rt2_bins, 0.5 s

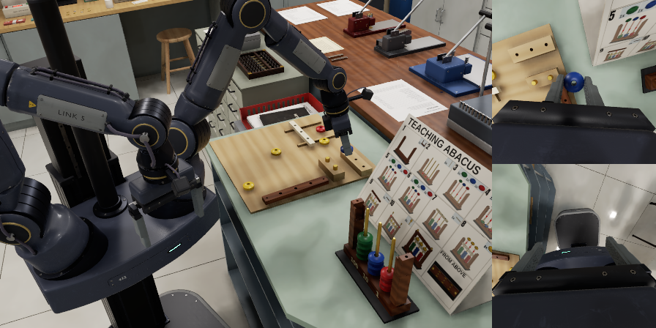R 308 16 1040, 0 0 -100, 0 -100 0, 110. L 234 619 900, 16 18 -97, 75 -66 0, 35. Base. Camera 927 -244 1613, -67 48 -57, 63 77 -9

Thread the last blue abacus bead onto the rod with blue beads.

0 128 128 128 128 128 128 0 189 86 145 128 128 56 198 128 128 128
